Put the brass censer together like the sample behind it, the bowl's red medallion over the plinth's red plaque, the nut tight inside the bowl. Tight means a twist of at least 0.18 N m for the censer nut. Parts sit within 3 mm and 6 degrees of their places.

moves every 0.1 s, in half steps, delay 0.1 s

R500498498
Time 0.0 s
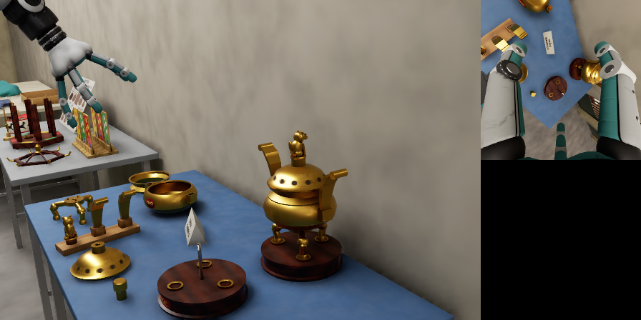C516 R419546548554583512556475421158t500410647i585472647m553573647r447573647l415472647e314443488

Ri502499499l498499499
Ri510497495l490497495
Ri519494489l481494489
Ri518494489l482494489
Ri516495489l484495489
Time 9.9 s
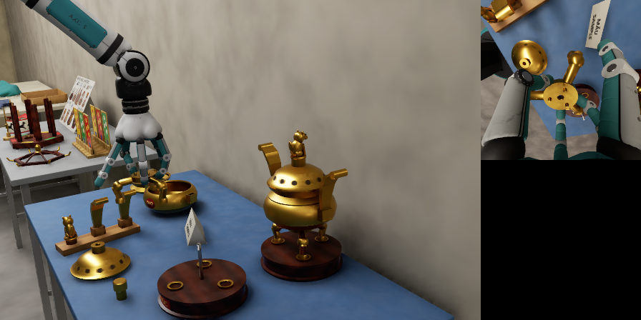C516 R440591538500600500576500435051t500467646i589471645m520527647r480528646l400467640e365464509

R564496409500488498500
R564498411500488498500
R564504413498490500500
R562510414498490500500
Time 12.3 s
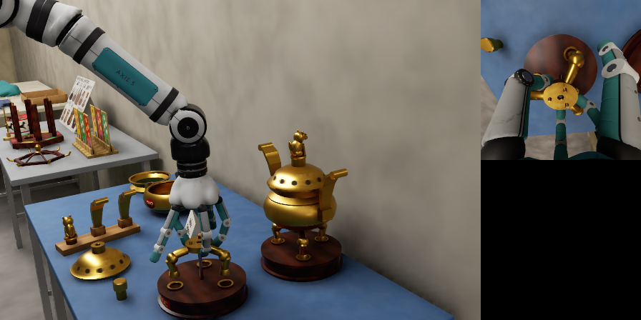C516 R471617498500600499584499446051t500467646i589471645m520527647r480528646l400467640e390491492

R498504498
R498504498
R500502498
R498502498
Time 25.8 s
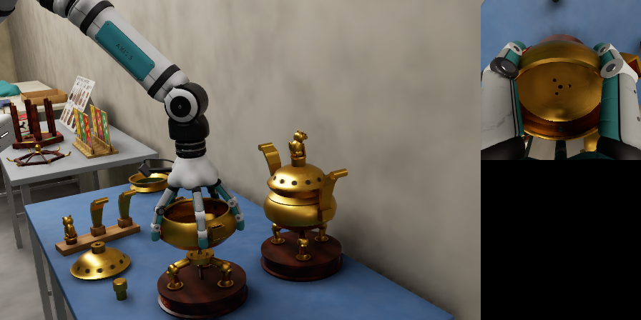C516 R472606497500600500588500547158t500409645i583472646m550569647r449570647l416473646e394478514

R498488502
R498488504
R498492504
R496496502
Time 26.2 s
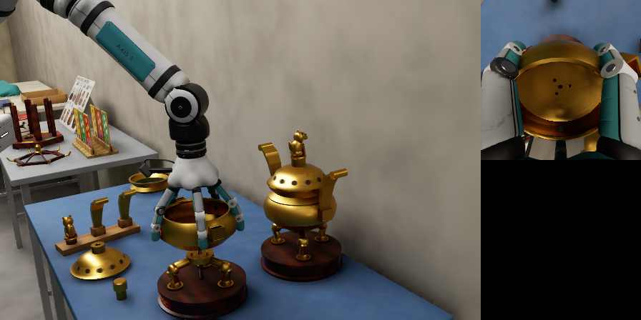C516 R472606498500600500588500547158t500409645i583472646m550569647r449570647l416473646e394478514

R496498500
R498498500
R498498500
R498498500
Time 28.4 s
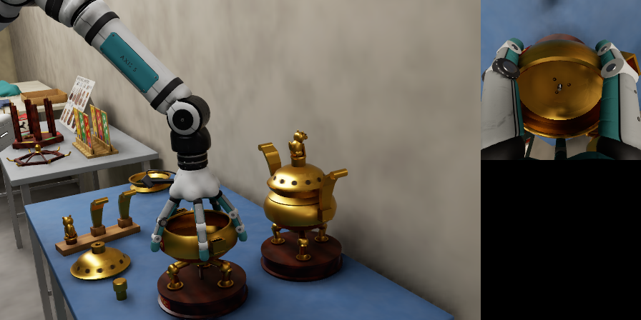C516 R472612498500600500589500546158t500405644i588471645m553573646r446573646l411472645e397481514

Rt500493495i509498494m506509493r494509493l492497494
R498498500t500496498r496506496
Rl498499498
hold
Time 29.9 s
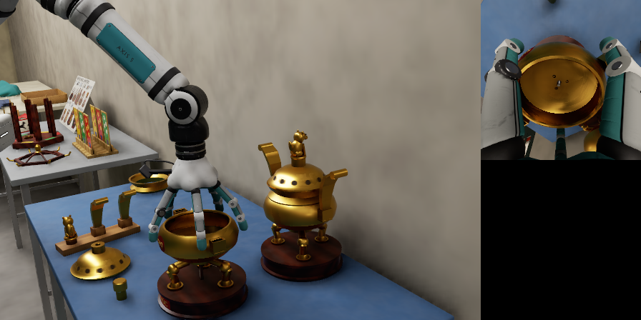C516 R471606499500600500589500546158t500408645i590471644m556577643r445576644l409470643e395479515

R482454499500500496500t500504501i491503502m493490502r505493502l510503503
R464466500497496488500t500503501i491503501m494492501r505493501l509503502
R448478502495490482500t500504500i490503500m495493500r505492500l510503500
R442488504493486478500t500505500i490503500m495492500r506491500l510503500
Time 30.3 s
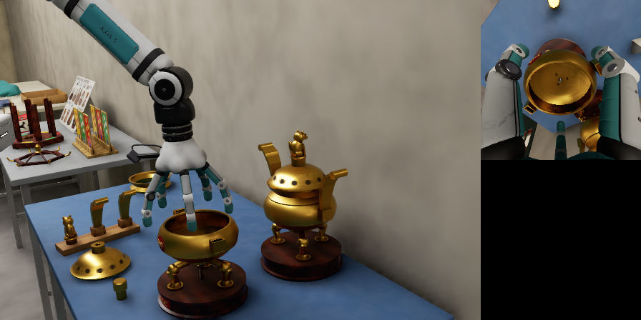C516 R466598499506600499588495548150t500414647i578475647m548566647r452566647l421474647e388470516

R444492504490482475500t500507500i490503500m494492500r507491500l510503500
R446496502488480473500t500509500i490503500m493491500r507491500l510503500
R446496502488478475500t500509500i490504500m493491500r507491500l510503500
R442496502489476483500t500509500i489504500m493491500r507491500l510504500
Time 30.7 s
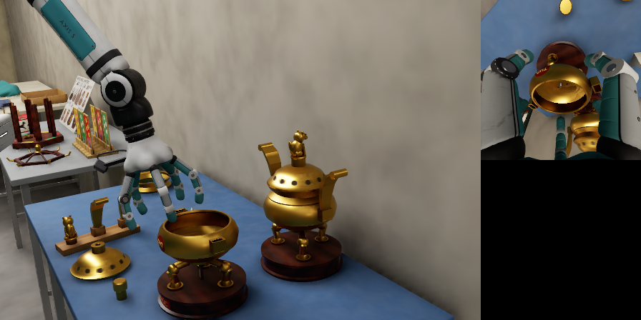C516 R454596499526596493578483561126t500424647i565479647m540556647r460555647l433478647e375459518

R438496502489476491500t500508500i489504500m493491500r507491500l510504500
R438502502490476499500t500509500i489503500m493491500r507491500l511504500
R440506502490476507500t500509500i489503500m493490500r507491500l511503500
R444516502493474511500t500510500i489504500m493490500r507490500l511503500
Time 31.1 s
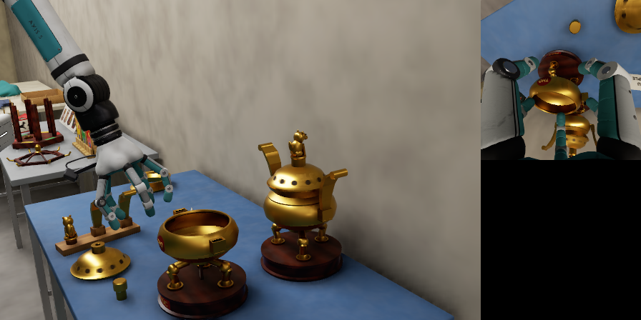C516 R440597500532594491562486577097t500437647i551483647m531543647r469543647l447483647e365453519

R448528502495474514500t500509500i489504500m493490500r507490500l511503500
R458540501497474516500t500509500i489504500m493490500r507490500l511504500
R468546500497474518500t500509500i490503500m494492500r503495500l511504500
R478552499499474522500t500510500i495502500m497496500r503496500l506502500
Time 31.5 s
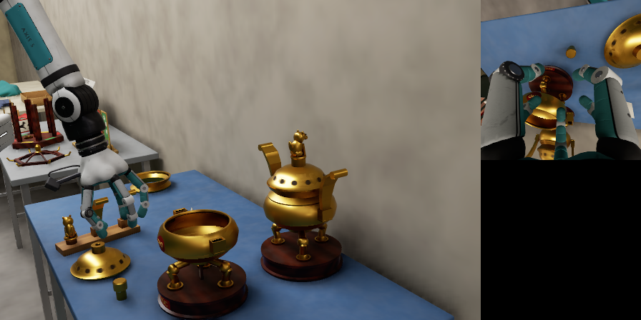C516 R431604500524597494548494587074t500447647i540487647m524533647r476533647l459487647e367454518

R484554499501474522500t500511500i496501500m498497500r502497500l506502500
R488556499503474520500t500511500
R490554499503474518500t500504499i494502499m497495499r503496499l506502499
R492556499503478516500t500512496i482506493m489485493r511485493l518506493
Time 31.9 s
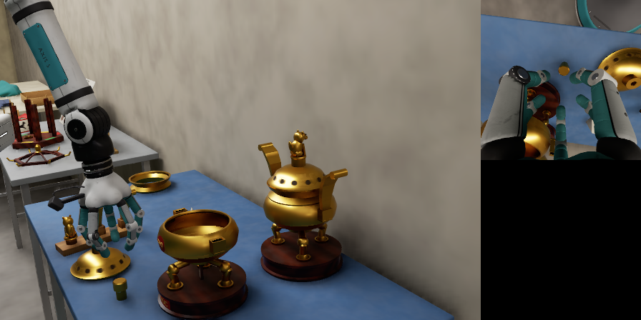C516 R428616500509600498530499595059t500460647i535489647m521529647r479529647l465489647e377461515

R494556500503484512500t500503500i501500500m500501500r500501500l499500500
R498546500501490508500t500507499i495502498m497496498r504495498l505502498
R498534500500496504500t500498502i509497503m506508503r494508503l491497503
R498518500r496505502
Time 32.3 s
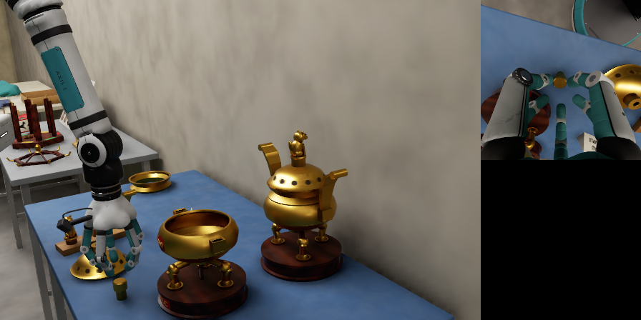C516 R427628500500600500520500598045t500467646i528491645m517524645r483524645l472491645e388472511

hold
R498498498500500500500t500499500
R498498500
Rt500503500i499500500m499499500r501498500l502500500
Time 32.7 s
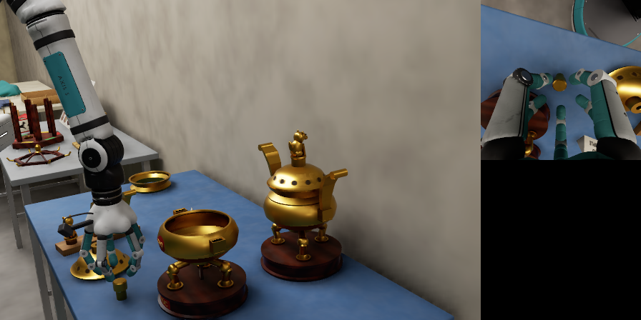C516 R427629500500600500520500598055t500464647i533489646m521529646r479529647l466489647e389472511

R500506498t500505500i496501500m498496500r503496500l505501500
R500516496t500505500r503496500
R500528496t500504500i496501500m498496500r503496500l504502500
R500534496t500503499i497501499m498498499r502497499l504501499
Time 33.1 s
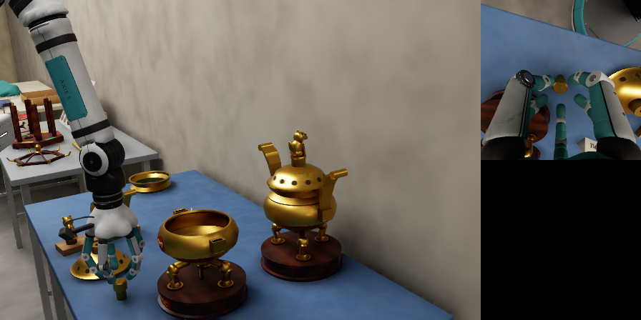C516 R427633500500600500520500598046t500470647i530490646m519525646r482525647l471490647e391475510

R498530498t500511496i486505494m491488494r509488494l515505494
R498520500t500501500i499501500m499499500r500499500l501500500
R498508500t500504499i495502499m497496499r504495498l506502498
Rt500495502i505498503m503505503r496505503l493498503
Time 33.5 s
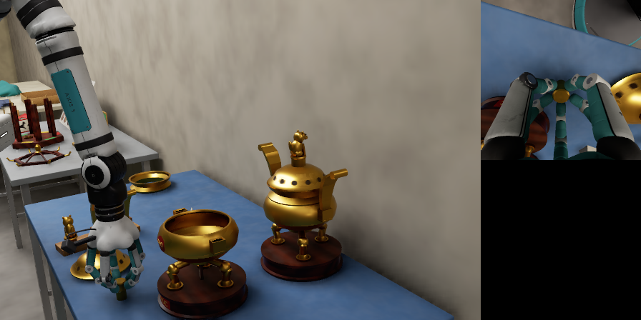C516 R427638500500600500520500598033t500475645i524493644m515520644r486519645l478493645e394479509

Rm502503502
hold
Rt500501501i500500501m500500501r500500501l500500501
Rt500505500i495501500m497497500r503496500l505502500
Rt500509500i492503500m495494500r506493500l509503500
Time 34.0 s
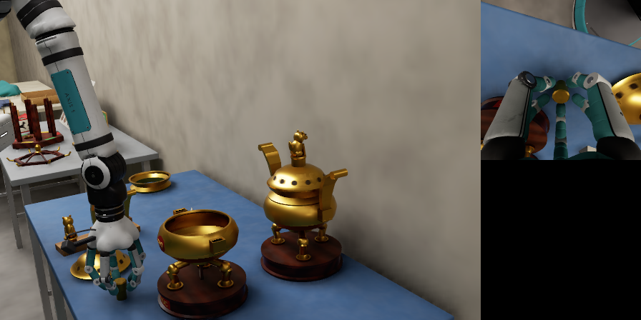C516 R427638500500600500520500598041t500472647i527491647m517523647r483523647l473491647e394479509

Rt500505500i495502500m496494500r503495500l505502500
Rt500505500i495502500r503495500l505502500
Rt500500499i495501500m497496500r501499500l502501500
Rt500505497i493502496m496495496r505493496l508502496
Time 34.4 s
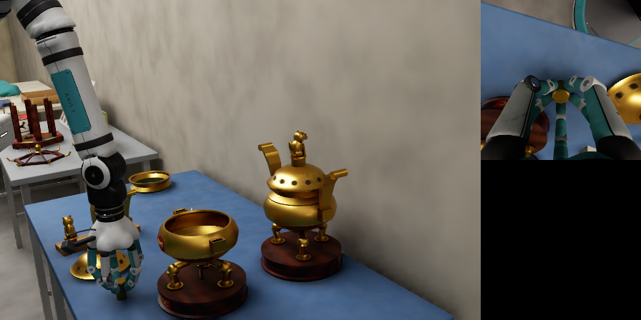C516 R427638500500600500520500598027t500479647i521493647m513518647r487518648l479493647e394479509

Rt500510495i487504492m492489492r509488492l514504492
Rm493490493
R498484500
R500462500
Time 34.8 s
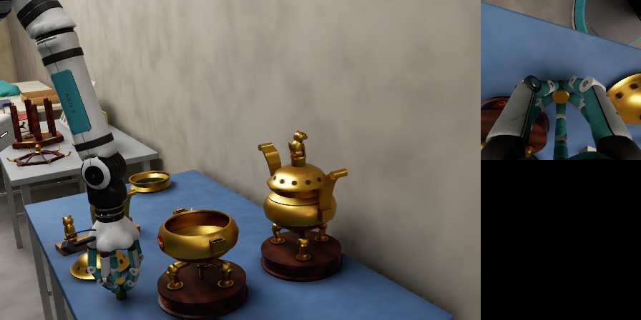C516 R427638500500600500520500598025t500480646i519494646m512517646r488517647l481494646e394479509

R500434500500494500500
R502410500500486500500m493490494l513504493
R508396497500474500500t500511495i486505493m492489493r509487492l515505492
R514394497500462502500t500512494i484505491m491487492r510485490l517505490
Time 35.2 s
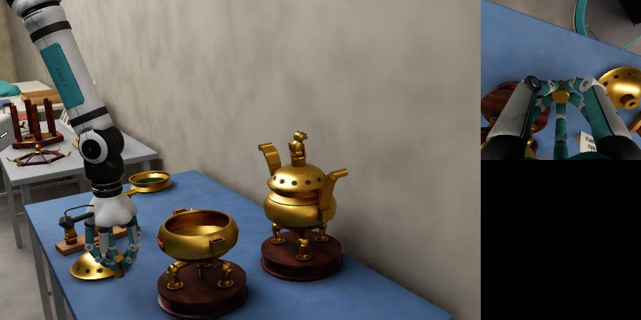C516 R428619500500600500509500600025t500480646i519494646m512517646r488517647l481494646e382466513

R524396498500452502500m490487491r511485490
R538400497502448500500i483505491
R554410496502448500500
R570424495500448500500
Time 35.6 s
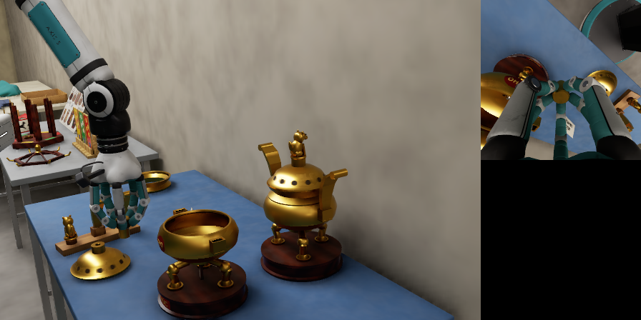C516 R435600499500600500476500597024t500480646i519494646m512517646r488516646l481494646e374458516

R584438492500448500500
R592452492500448500500
R594468494500450500500
R590484494500454500500
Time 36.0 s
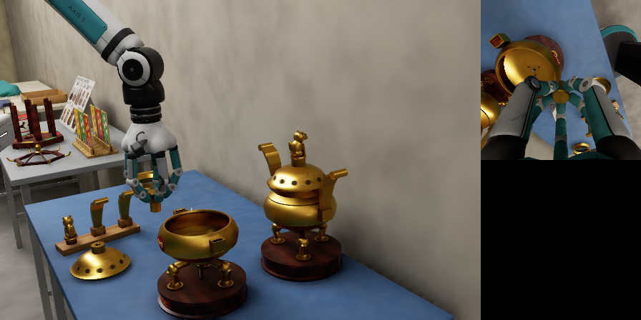C516 R454587498499600500440500580024t500480646i519494646m512517646r488516646l481494646e376460517

R574510493500460500500
R556538494500466498500
R536564498500474498500
R520578499500480498500
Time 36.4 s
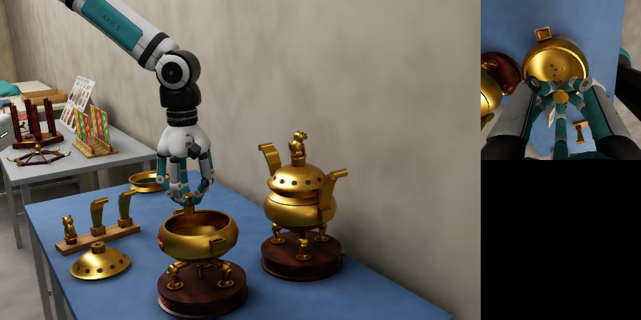C516 R469592497499600500419499559024t500480646i519494646m512516646r488516646l481494646e387469516

R508566499500488498500
R500540500
R498516500
hold
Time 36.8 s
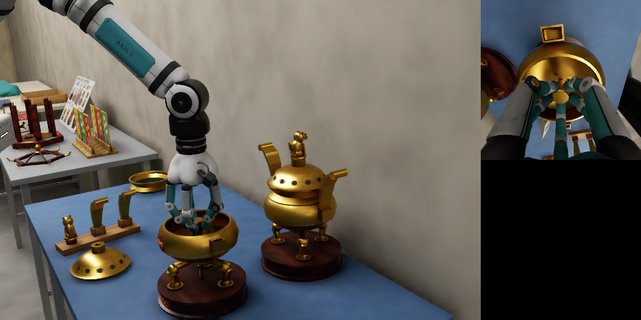C516 R471605497499600500415499553024t500480646i519494646m512517646r488516646l481494646e394477515

hold
hold
R498500500500500498500
R496504500500500496500
R496506500502500496500
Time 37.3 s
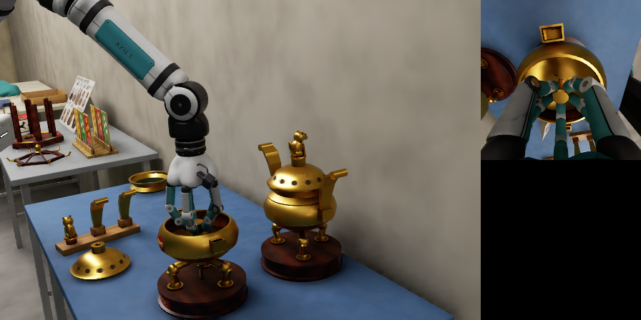C516 R471606497501600500415501553024t500480646i519494646m512517646r488516646l481494646e394478514

R498506500
R498508498
R498510498
R498508500
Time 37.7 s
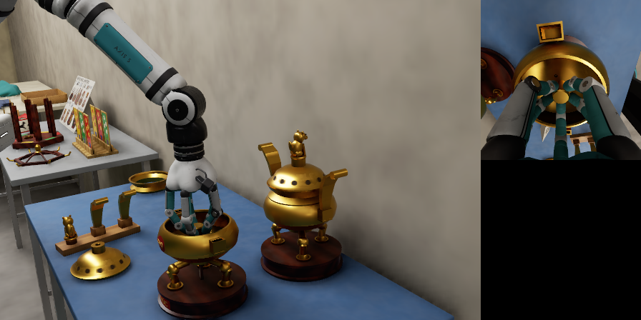C516 R471608497502600500415501553024t500480646i519494646m512517646r488516646l481494646e394478514

R498508500
R498506500
hold
R498500500
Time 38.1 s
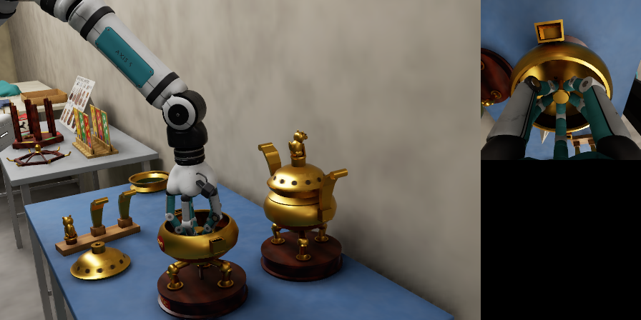C516 R471610497502600500415501553024t500480646i519494646m512516646r488516646l481494646e395479514

hold
Ri483506490m490487492r510484490l517505490
R498500500500516500500
R498500500500556500500
R498500500502590500500
R498500500502602500500
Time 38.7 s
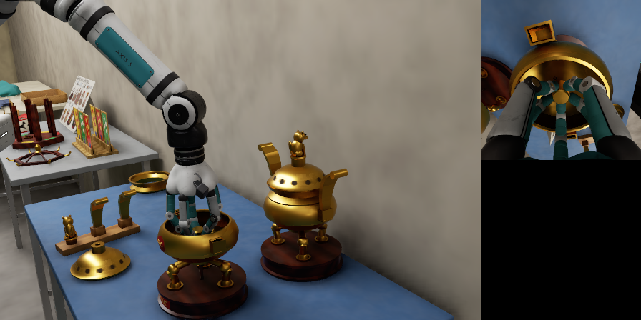C516 R471610497502600500433501574024t500480646i519494646m512516646r488516646l481494646e395479514

R498500500502604500500
R498500500502602500500
R498500500502602500500
R498500500502604500500
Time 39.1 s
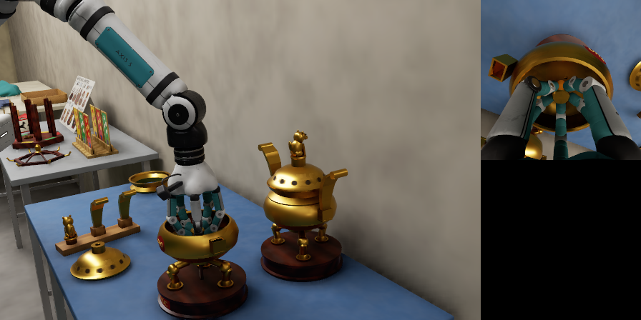C516 R471610497502600500505500600024t500480646i519494646m512517646r488516646l481494646e395479514

R498500500502604500500
R498500500504602500500
R498500500504602500500
R498500500502602500500
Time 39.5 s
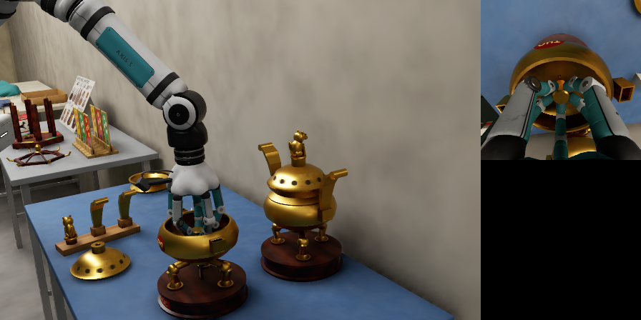C516 R471610497502600500567499574024t500480646i519494646m512517646r488516646l481494646e395479514

R498500500502602500500
R498500500502602500500
R498500500502604500500
R500500500502604498500
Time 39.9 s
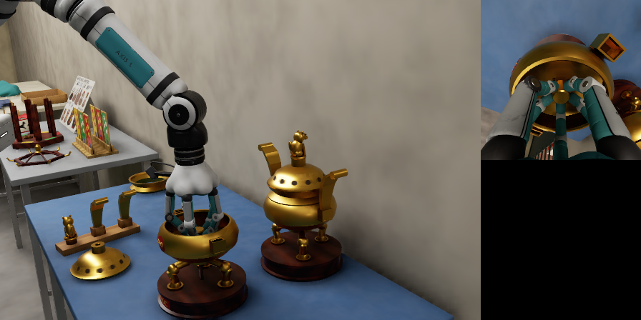C516 R471610497501600500600499505024t500480646i519494646m512517646r488516646l481494646e395480514

R498500498502602498500
R498500498502602500500
R500500498502602500500
R498500500502602498500
